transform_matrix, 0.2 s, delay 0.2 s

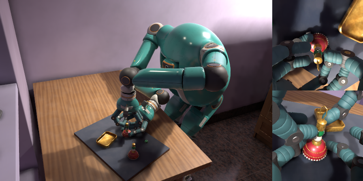R 541 249 36, 91 24 -33, 32 -92 22, 47, tips 0 -26 146, 12 57 147, -12 20 147. L 546 256 59, 1 0 -100, 80 -60 1, 18, tips 0 18 129, 12 -17 131, -12 -17 131. Base. Camera 902 923 663, -44 -75 -49, -87 49 4
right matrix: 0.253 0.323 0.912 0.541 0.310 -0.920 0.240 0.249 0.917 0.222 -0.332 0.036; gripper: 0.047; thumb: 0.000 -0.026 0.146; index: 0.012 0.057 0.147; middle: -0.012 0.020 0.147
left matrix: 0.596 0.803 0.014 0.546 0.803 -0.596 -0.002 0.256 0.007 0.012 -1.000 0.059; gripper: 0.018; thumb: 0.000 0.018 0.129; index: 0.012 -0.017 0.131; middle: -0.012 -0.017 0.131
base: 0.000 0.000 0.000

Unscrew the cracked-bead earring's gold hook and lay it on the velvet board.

right matrix: 0.253 0.323 0.912 0.541 0.309 -0.920 0.240 0.249 0.917 0.221 -0.333 0.036; gripper: 0.031; thumb: 0.000 -0.021 0.145; index: 0.012 0.058 0.146; middle: -0.012 0.014 0.145
left matrix: 0.996 0.088 0.012 0.549 0.088 -0.996 0.001 0.252 0.012 0.000 -1.000 0.059; index: 0.012 -0.017 0.130
